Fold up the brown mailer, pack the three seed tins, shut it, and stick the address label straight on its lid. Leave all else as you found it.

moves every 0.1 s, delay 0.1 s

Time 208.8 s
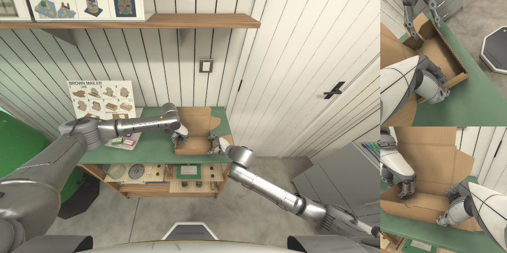C548 R529666349446583512507490599069t515533637i525618631m506618632r487624627e617632256 L481669363463593498407463495005t517461633i523441633m506438633r489439629e406594317 E500548

R499502499 L495503499501500489500t504464482
R499497499498500496500 L496503499501500488500t504465482r500502500
R499491498498500491500 L496503499501499489500t504465482i499518492r500503499
R499484498499500488500 L497503499500499493500t504466483m500506497r500504499
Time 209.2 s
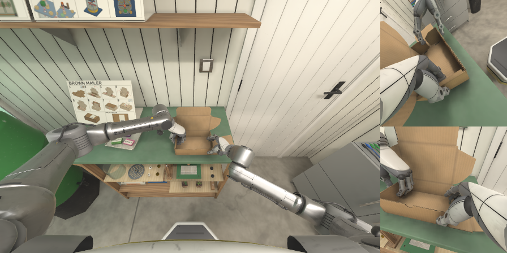C548 R529664348452587511507491599067t516534637i525618631m503617632r488621628e617631258 L481668363481598499402481495004t517459632i524440633m506438633r489438630e398597312 E500548

R498480497500499487500r508491502 Lt504467483
R494473495503495488500t500502500m493505498r507494501 L499503498500500500500t504467483
R490466493506491489500e503485526 Lt504466483
R480469489508489491500t500502500r508495501e497490524 Lt504465482
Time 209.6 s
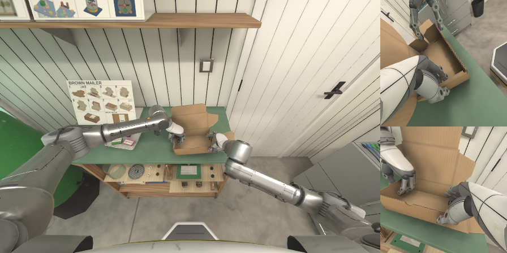C548 R527654346468594513499486599065t516536637i525618631m502617632r489618629e617627267 L480668363483599499402483494005t517461633i527441633m506438633r489439630e397597310 E500548

R468476484509488494500m494504499r507493501e488500518 Lt505464482
R465487482507490496500e483507512 Lt504466483r500506498
R479495489504494498500 Lt504466482
Lt505466482i494518491
